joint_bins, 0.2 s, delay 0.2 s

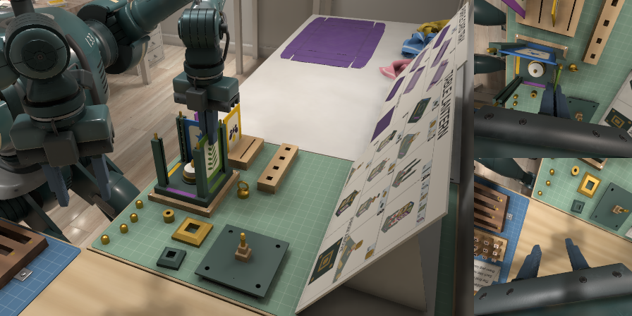R joints 137 60 -112 112 -62 100 -76, 376 -276 201, 0 0 -100, 82 58 0, 45. L joints 122 13 -107 92 121 -81 -19, 424 2 142, 0 -1 -100, 100 -1 0, 2. Torso joints 257. Base. Camera 761 -589 563, -35 74 -57, 91 41 -3

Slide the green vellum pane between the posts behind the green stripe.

128 128 128 128 128 128 128 105 128 128 128 129 128 129 129 26 128 128 128 128
